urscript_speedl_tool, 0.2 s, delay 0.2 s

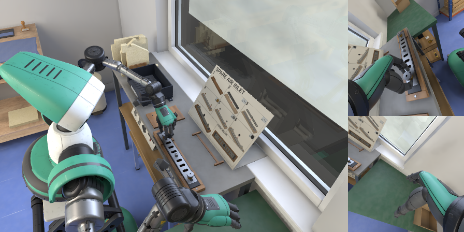R 84 648 332, 0 100 0, 92 0 39, 96, tips 15 -12 123, 21 106 124, 4 106 125, -13 107 122, -28 104 102. L -45 928 919, 0 100 2, -57 -1 82, 32, tips 15 -23 125, 23 -70 125, 6 -70 125, -10 -41 64, -22 -39 58. Base. Camera 981, 0 67 75, 100 0 0

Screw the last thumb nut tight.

speedl(in_tool([0.000, 0.000, 0.000, 0.00, 0.00, 0.00]), a=5) # right
rq_move(0) # right
set_thumb([0.000, 0.000, 0.000]) # right
set_index([0.000, 0.000, 0.000]) # right
set_middle([0.000, 0.000, 0.000]) # right
set_ring([0.000, 0.000, 0.000]) # right
set_little([0.000, 0.000, 0.000]) # right
speedl(in_tool([0.001, 0.001, 0.000, -0.01, 0.01, -1.46]), a=5) # left
rq_move(170) # left
set_thumb([0.000, 0.000, 0.000]) # left
set_index([0.000, 0.000, 0.000]) # left
set_middle([0.000, 0.000, 0.000]) # left
set_ring([0.000, 0.000, 0.000]) # left
set_little([0.000, 0.000, 0.000]) # left
set_base([0.000, 0.000, 0.00])
